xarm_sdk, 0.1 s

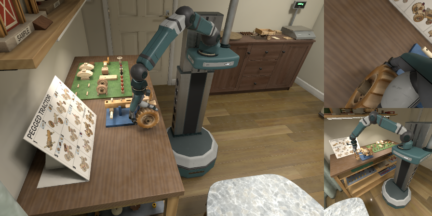R 457 -453 934, 2 59 -81, -1 -81 -59, 96, tips 15 -15 121, 21 112 120, 4 112 122. Base. Camera 1228 -550 1560, -78 18 -59, 19 98 4
arm.set_servo_cartesian([457.4, -453.2, 933.6, -144.1, -0.9, -1.1])
arm.set_gripper_position(850)
arm.move_thumb(14.9, -14.7, 121.4)
arm.move_index(21.1, 111.8, 120.3)
arm.move_middle(4.1, 112.3, 121.8)
base.move(0.0, 0.0, 0.0)

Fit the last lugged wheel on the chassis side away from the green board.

arm.set_servo_cartesian([437.6, -452.7, 934.5, -144.1, -0.9, -1.1])
arm.move_thumb(15.2, 19.7, 125.3)
arm.move_index(20.2, 89.5, 125.0)
arm.move_middle(4.1, 98.2, 124.0)
base.move(-0.1, 0.0, 0.0)
